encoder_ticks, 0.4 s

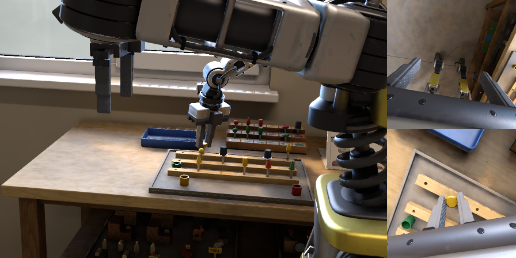R joints 57 91 -92 102 -110 51 -112, 324 -518 58, 13 -14 -98, -74 -68 0, 21. L joints 101 27 -86 104 -78 96 -102, 399 64 314, 0 0 -100, 0 -100 0, 110. Torso joints 460. Base. Camera 148 847 502, 14 -95 -28, -99 -16 4
2701,3087,999,3206,799,2626,768,21,3194,2355,1072,3229,1155,3145,886,110,460,0,0,2048

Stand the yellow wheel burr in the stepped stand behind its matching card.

2707,3098,1008,3217,805,2640,762,11,3194,2355,1072,3229,1155,3145,886,110,460,0,0,2048
